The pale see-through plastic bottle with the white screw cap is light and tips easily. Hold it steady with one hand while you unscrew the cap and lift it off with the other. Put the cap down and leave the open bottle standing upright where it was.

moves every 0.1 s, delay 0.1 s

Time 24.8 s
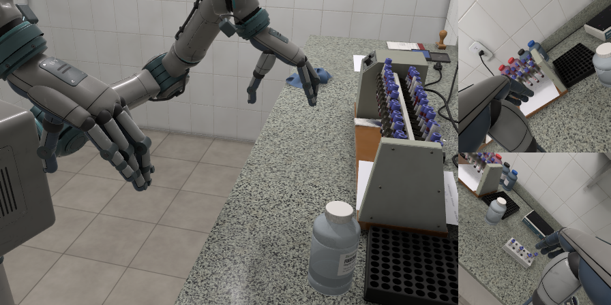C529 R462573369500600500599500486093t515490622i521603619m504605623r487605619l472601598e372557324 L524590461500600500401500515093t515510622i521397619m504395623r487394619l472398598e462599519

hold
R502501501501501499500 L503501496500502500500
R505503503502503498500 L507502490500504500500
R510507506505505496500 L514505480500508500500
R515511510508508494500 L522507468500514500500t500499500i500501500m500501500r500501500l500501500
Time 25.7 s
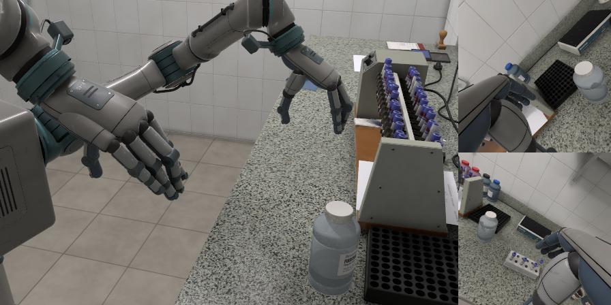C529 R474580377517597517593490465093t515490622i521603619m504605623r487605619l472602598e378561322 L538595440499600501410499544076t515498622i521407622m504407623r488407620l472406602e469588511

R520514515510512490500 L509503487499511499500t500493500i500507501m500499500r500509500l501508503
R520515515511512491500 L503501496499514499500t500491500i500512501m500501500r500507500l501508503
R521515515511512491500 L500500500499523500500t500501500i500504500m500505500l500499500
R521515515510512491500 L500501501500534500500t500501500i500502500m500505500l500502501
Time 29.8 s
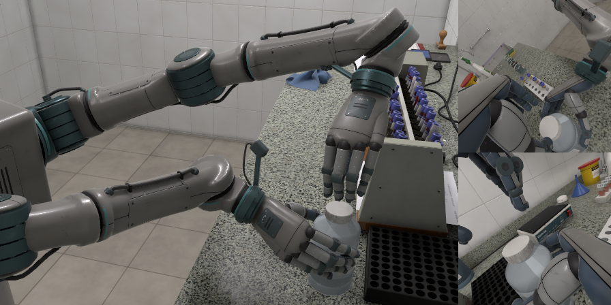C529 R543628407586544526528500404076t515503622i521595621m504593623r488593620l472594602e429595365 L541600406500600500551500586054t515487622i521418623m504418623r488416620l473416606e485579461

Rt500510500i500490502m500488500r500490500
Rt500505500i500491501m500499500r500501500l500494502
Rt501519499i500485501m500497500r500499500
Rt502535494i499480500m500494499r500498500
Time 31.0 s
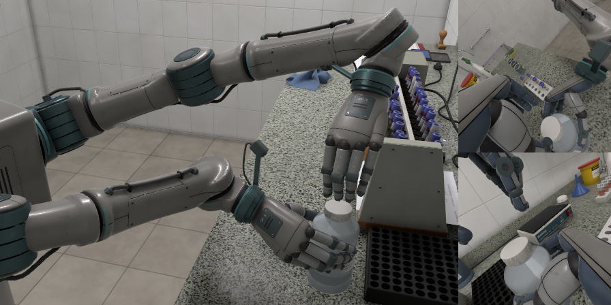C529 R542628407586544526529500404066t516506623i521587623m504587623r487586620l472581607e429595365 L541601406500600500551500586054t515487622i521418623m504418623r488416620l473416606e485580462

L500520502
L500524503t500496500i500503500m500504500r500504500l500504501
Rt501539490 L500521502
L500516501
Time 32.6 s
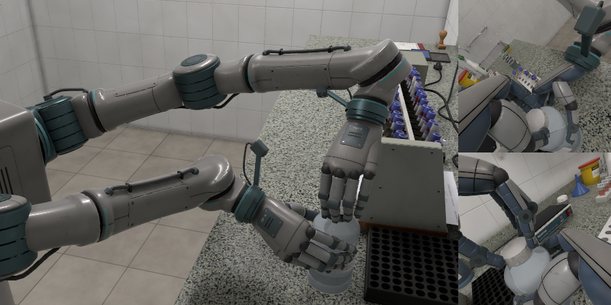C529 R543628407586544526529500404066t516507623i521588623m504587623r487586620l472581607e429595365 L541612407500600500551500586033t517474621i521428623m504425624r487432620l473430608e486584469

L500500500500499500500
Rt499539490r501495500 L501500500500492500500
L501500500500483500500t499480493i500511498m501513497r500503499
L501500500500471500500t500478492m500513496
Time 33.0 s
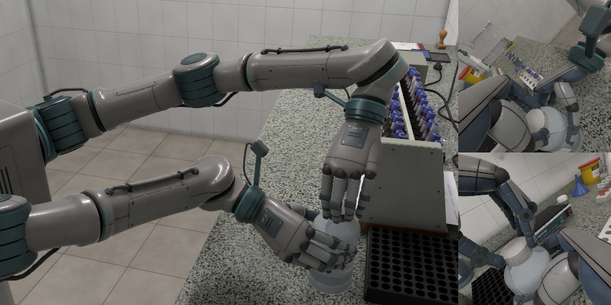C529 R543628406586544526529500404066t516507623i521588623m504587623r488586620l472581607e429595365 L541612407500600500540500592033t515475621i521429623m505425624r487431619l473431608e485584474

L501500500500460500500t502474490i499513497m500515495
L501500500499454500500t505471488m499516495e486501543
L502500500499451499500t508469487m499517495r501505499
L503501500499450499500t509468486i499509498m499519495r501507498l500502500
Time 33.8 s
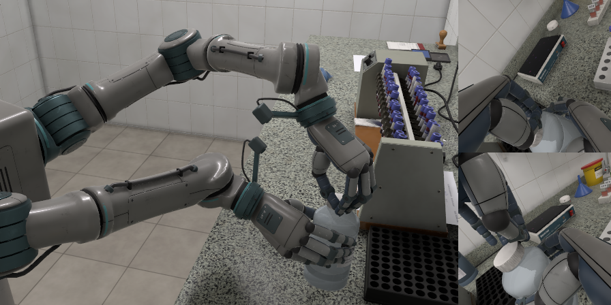C529 R542627409586544527530499405065t511504623i523584623m505586623r489587620l472581606e429595366 L540612405499600499418500557000t519450613i521441621m505437622r488430620l473435608e476577494

Rt506541490i498484499m500492499 L504501503501452500500t496522509i500491502m499494502
Ri498479498m499490499l500501500 L504501504501469500500i500492501m498493501r499505500
Rt507540491l500502500 Lm498495501r499509499
L502503504501497500500r500509499
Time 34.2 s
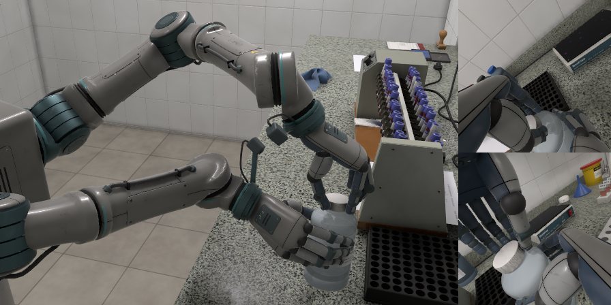C529 R542627408586544527530500405066t512504623i523583623m505586623r488587620l473583606e429594365 L541612405500600499401500516028t516472622i521433623m504426624r487430620l473431608e475569487

Rt504539491i498480498r500496500l500499500 Lm498504499r500507499
Lm499506498
R501501499500500500500t504538492m500491499l500499500 L501501499500500500500t499500499m499507498r500506498
Rl500502500 Lm500508498
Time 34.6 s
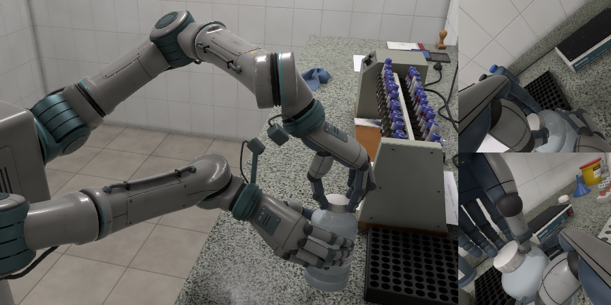C529 R542627408586543527530499405066t512505623i522584623m505586623r488588620l473582606e429594365 L541611405501600499401501516029t516474622i521432623m503428624r487435619l473431608e475568487

Rl500503499 Lm500508498r501503499
Rt503537492m500490498 Lm500508498r501501500
Rl500499500 Lt499498499m500509498r501500500
Lt499501499i500496500m500505498r501496500l500496500
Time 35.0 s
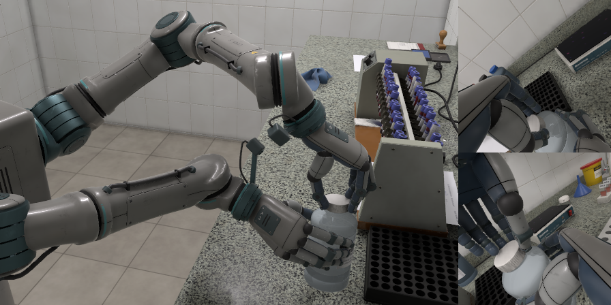C529 R542627408586543527530499405066t511505623i522584623m505587623r488588620l473584606e429594365 L542611405501600499401501516029t515475622i521432623m503429624r487435619l473431608e475568487

Lt499505500i500493500m500500498r501491501l500494500
Rt503538492i498478499m500489499l500502500 Lt499506500r500489501
Lm500500498r500490501l500496500
Rt502535494i499479499m500490499r501495500 L500500501t500502500i500498500m501500498l500497500
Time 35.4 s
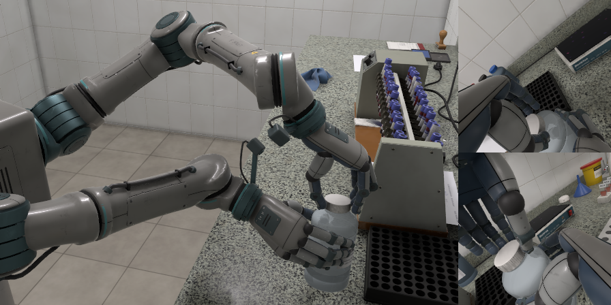C529 R542627408586543527530499405066t511505623i522585623m505587623r488588620l473585606e429594365 L541612405501600499401501516039t514480622i521426623m503426622r488424619l473424607e475568487

Rt501516499i500491500m500495500r500498500 L500495501t501508500i500492500m501492499r500492500l500491498
R500501498t500499500i500501500m500501500r500501500l500499500 L500489500m500491500
R500502497500501501500t500498500i500503500m500503500r500503500l500501500 L499484500500503500500
R499502497501501501500t499496500i500504500m500505500r500505500l500503499 L499482501500508500500t500502500m500497501
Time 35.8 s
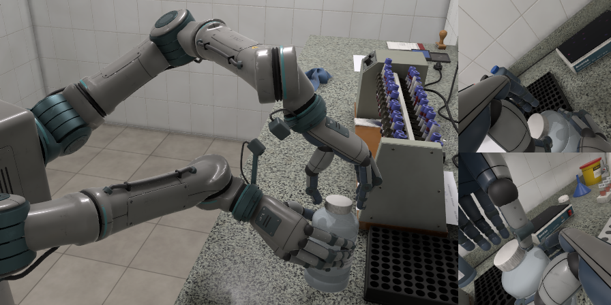C529 R542627407586544526529500404070t512502623i522587623m505588623r488589620l473584606e428594365 L541608405501600500401501517054t515487622i521418623m504418622r488418619l473416606e474567487

R499502498t501491499i500511498m500511500r500510500l500508497 L499484502500512501500m500500501
R499501499500501500500t502494499i499511498m499507500r500506500l500507497 L499488502501515501500
R500501499t503498499i498509497l499507497 L498491501501514500500
Rt502502500 L498494501500511500500
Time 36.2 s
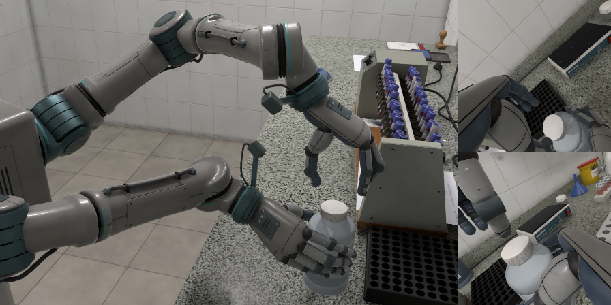C529 R542628406586544525528501404087t513496622i521599620m504597623r488597620l473593603e428594364 L541602406500600500407500537055t515487622i521418623m504417623r488417619l473415606e474569490

Rt501502500 L499496501500511501500
Rt501502500i500499500 L500499501500513501500
Ri500498501 L500500500500519500500e505513506
Ri500497501 L500501500500527500500
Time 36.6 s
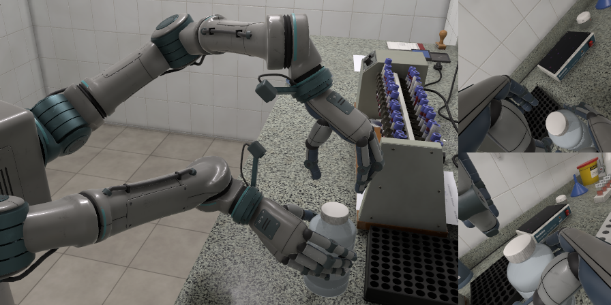C529 R542628406586544525528501404085t515498622i521600620m504597623r488597620l472595602e428594364 L540600406500600500417500556055t515487622i521418623m504418623r488417619l473415606e475572492

Ri500497501 L501501501500533500500
Ri501497501 L501501500500536500500
Ri501497501 L500501500500537501500
L500501500500536501500
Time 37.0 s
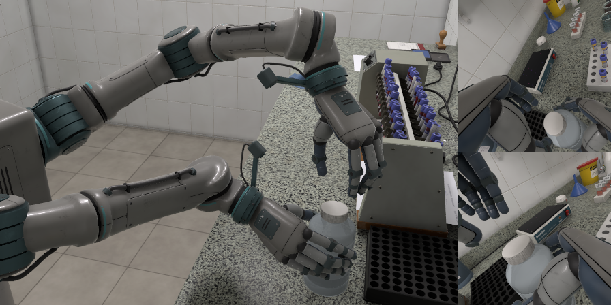C529 R542628406586544525528500404083t515499622i521596621m504597623r488597620l472595602e428594364 L540601406499600500463499593055t515487622i521418623m504418623r488417619l473415606e478577491

L500500500500536500500e511508480
L500500500500537500500
L500501500500536500500
Rt500502500m500498500r500498500l500503499 L500501499500534500500
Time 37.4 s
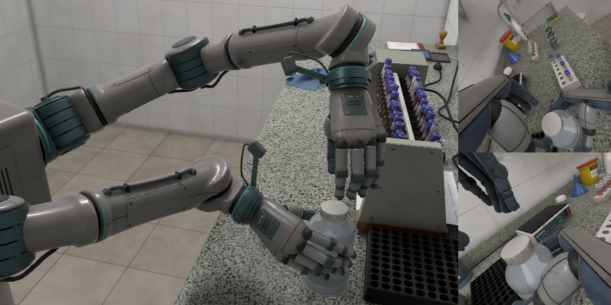C529 R542628406586544525528500404083t515499622i522596621m504597623r488597620l472595602e428594364 L540601406500600500510500599055t515488622i521418623m504418623r488417619l473415606e483579480

Rt500511500m500489500r500489500l500495502 L500501500501528500500
Rt500507501i499496501m500499500r500495500l500495502 L500500500501520500500
Rt501517500i499490502m500498500l500496502 L500500500501511500500
Rt501528497i499483502m500497500
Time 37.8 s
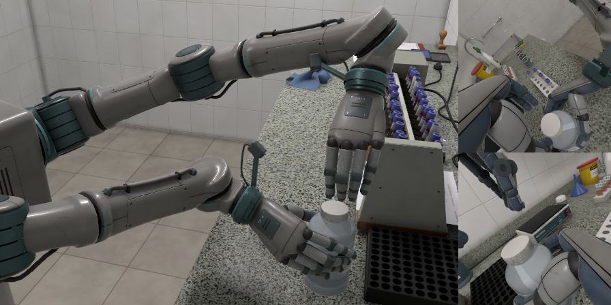C529 R542628406586544525528501404072t515506623i521593622m504592623r488591620l472592603e428594364 L541601406500600500541500591055t515487622i521418623m504418623r488417619l473415606e485579468

Rt502535494i500481502m500492500
Rt502536493i500479501m500490499r500499500l500499501
Rt502539490i500478501m500490499r500493500l500494502
hold
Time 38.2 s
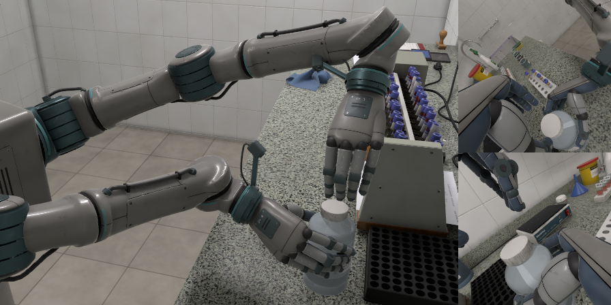C529 R542628406586544526528501404067t515507623i521589623m504588623r488588620l472588605e428594364 L541601406500600500541500591055t515487622i521418623m504418623r488417619l473415606e485579468

R500500500i499481501
hold
hold
hold
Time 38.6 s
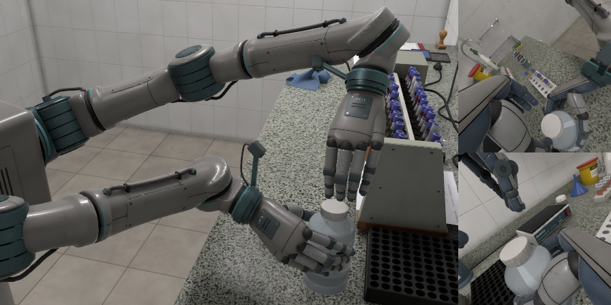C529 R542628406586544525528501404067t515506623i521589623m504587623r487587620l472586605e428594364 L541601406500600500541500591055t515487622i521418623m504418623r488417619l473415606e485579468

L499506500
L499513499
L499520499
L499524500t500496500i500504500m500504500r499504500l500504501
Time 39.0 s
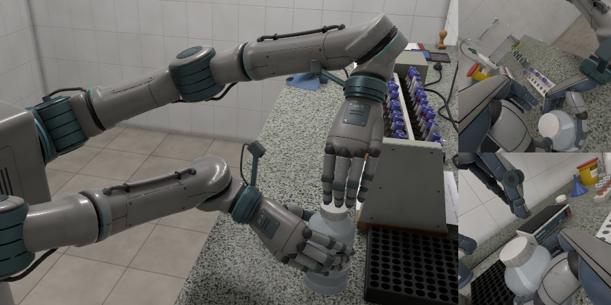C529 R542628406586544525528501404067t515506623i521589623m504587623r487587620l472586605e428594364 L540606406500600501541500591055t515488622i521418623m504418623r488417619l473415606e485581471

L500522500499501500500t500493500i500505500m500502500
L500516500t500497500i500503500m500503500r500503500
L500508500t500493499i500505500m500503500
L500502500t501483496i500510499m500506499
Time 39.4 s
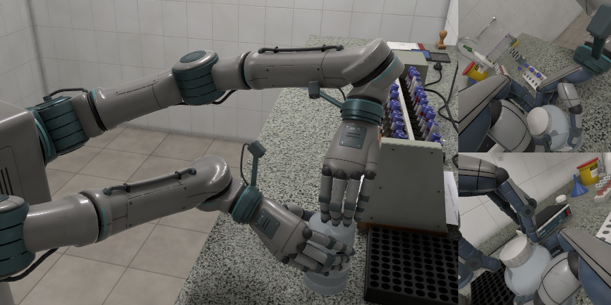C529 R542628406586544525528501404067t515506623i521589623m504587623r487587620l472586605e428594364 L540613406500600500541500591042t515480621i521424623m504422623r488421619l473419607e485584474

Lt500499500i500501500m500501500
Lt501492498i500506499m500503499r500507500l500507501
Lt502479494i500514498m500506499
Lt503469489i499519497m500509498
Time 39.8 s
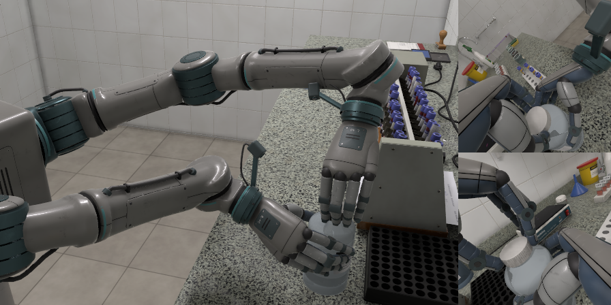C529 R542628406586544525528501404067t515506623i521589623m504587623r487587620l472586605e428594364 L540613406500600500541500591035t516476621i521427623m504425622r488427619l473425607e485584474

hold
Lt503468487i499523495m501512497r500505500l500505500
Li499524494m501513497r500506500l500506500
Lt503467486m501513497
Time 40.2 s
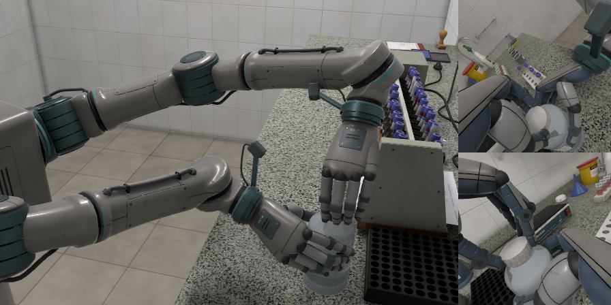C529 R542628406586544526528501404067t515506623i521589623m504587623r487587620l472586605e428594364 L540613406500600499541501591034t516476621i521427623m504426622r488432619l473431608e485584474

L500499499500499500500t502474490i499519496m501510498
Rt501540490i500482501m500493500 L500500499501495500500t501476492i500517497m501509498
L500500500501490500500t501474491i500518497e499502511
L500499500500486500500t502475491i499517497m500509498
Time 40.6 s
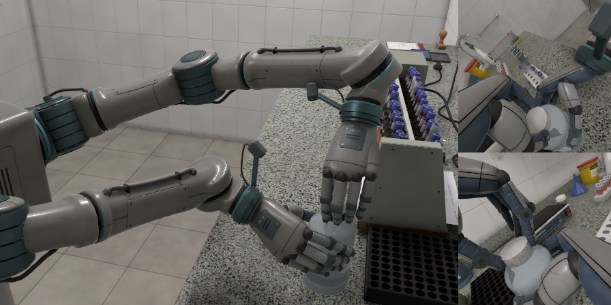C529 R542628406586544526528501404067t515506623i521589623m504587623r487587620l472586605e428594364 L540613406499600500532500595034t514477622i522428623m504426623r488433619l473432608e485584476

L500500500500482500500
L500500500500478499500t506472489i498518496m500510497
L500499499500473499500t509468487i498519495m500512497
L501499499500468500500t512465485i498521494m500513496
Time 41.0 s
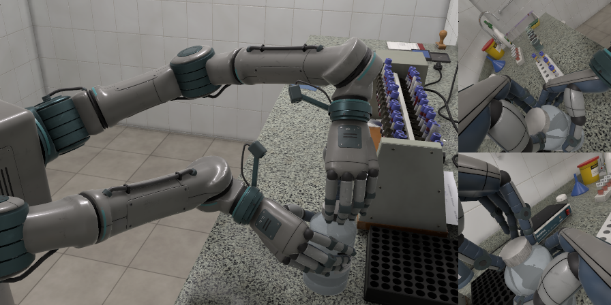C529 R542628406586544526529501404067t515506623i521589623m504587623r487587620l472586605e428594364 L539613405499600501497499600034t508477621i522430623m504426623r488433619l473432608e482584486

L501499499500463500500t514465485i498520495e490498523
L501499499500458499500t515464485
L501499499500455499500t511468487i498519496m500511497
Rt500540490i500482501r500496500 L500499498500453499500t506467486i498521495
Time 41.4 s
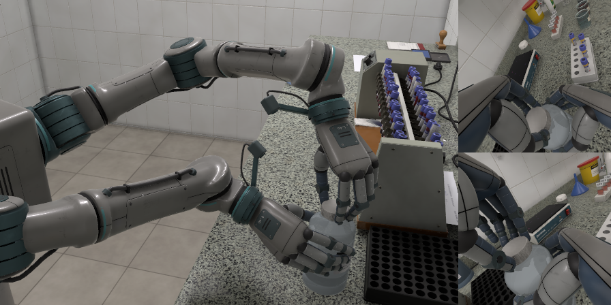C529 R542628406586544526528501404067t515506623i521589623m504587623r487587620l472586605e428594364 L540613405499600501446499584033t518476621i522428623m503428623r488433619l473432608e478581494

L500498497500452499500t503466485i498523494e494482496
L500498497500452499500
L501498497500451499500m502511497
L501497498500451499500e497468466
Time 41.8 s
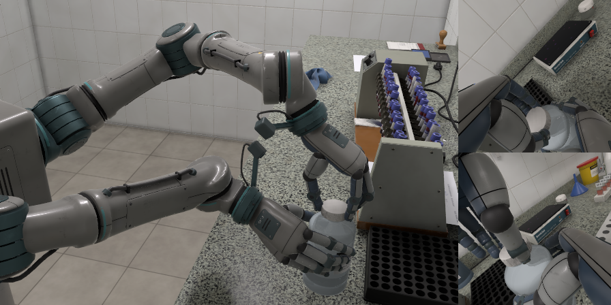C529 R542628406586544526528501404067t515506623i521589623m504587623r487587620l472586605e428594364 L540613405499600500404499527033t516476621i521428623m503427623r488433619l473432608e476571489

L501497498500451499500
L502497499501451499500
L502497499501451499500e492474443
L501497499501451499500
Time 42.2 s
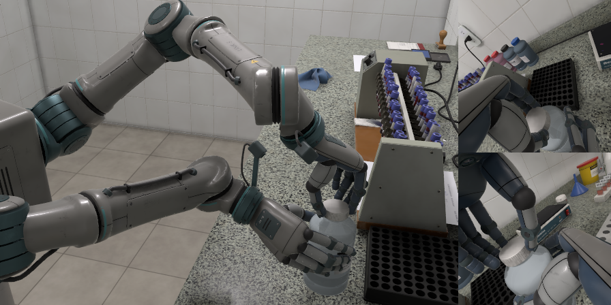C529 R542628406586544526528501404067t515506623i521589623m504587623r487587620l472586605e428594364 L540613405499600499410499455033t515476621i521428623m503427623r488433619l473432608e473559470

L501497499501451499500e493493437
L501497500501454500500
L501497500501457500500t506467486m501513495e493509439
L500496499502465500500e492512446
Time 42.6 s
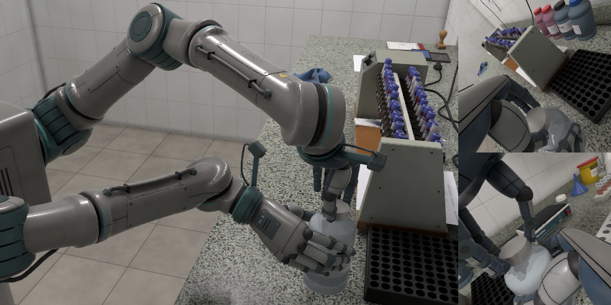C529 R542628406586544526528501404067t515506623i521589623m504587623r487587620l472586605e428594364 L541613405499600499461499408033t515475621i521427623m503426623r488433619l473432608e470559444

L499496498501475499500e495514460
Rt499540490i500483501 L499496498501487499500e497510477
hold
hold
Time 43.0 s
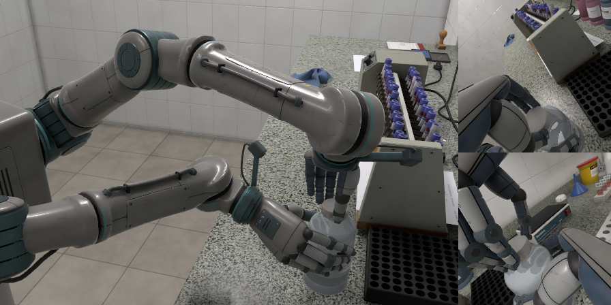C529 R542627406586544526528501404067t516506623i522589623m504587623r487587620l472586605e428594364 L541613405500600500484500401033t516475621i522427623m503426623r488433619l473432608e468563434

hold
L500500500500500500500
hold
hold
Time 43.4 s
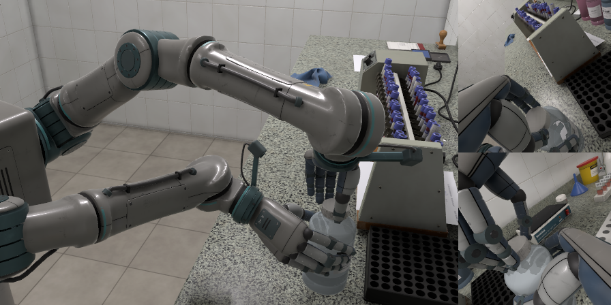C529 R542628406586544526528501404067t515506623i522589623m504587623r487587620l472586605e428594364 L541613405500600499484499401033t516475621i522427623m503426623r488433619l473432608e468562434

hold
L500500500500500500500
hold
Rt498540490m501493499r501496500
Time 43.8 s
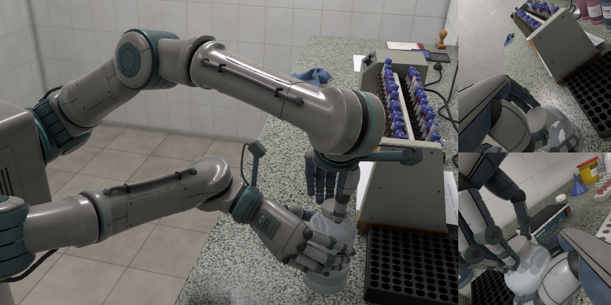C529 R542628406586544526528501404067t515506623i522589623m504587623r487587620l472586605e428594364 L541613405500600499484499401033t516475621i521427623m503426623r488433619l473432608e468562435

hold
Lt505470488
L499498499t502485495i499511498m501506498
L499496498502500501500t500501500i500499500m500499500
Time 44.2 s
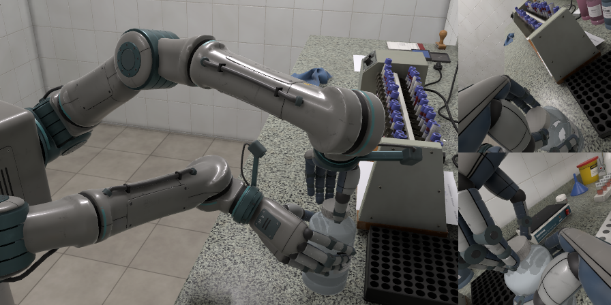C529 R542628406586544526528501404067t515506623i522589623m504587623r488587620l472586605e428594364 L541613405500600499484499401034t516475621i522426623m503426623r488433619l473432608e468562435

L499496497502506501500t500502500i500498500m500498500r500497500l500497500e494496495
L499497498501514500500t500505500i500497500m500497500r500495500l500495500e490486504
L499497500500525500500t500513500i500491499m500490499r500485500l500484498
L499499500500536500500i499491499m501490499r500488500l500487498
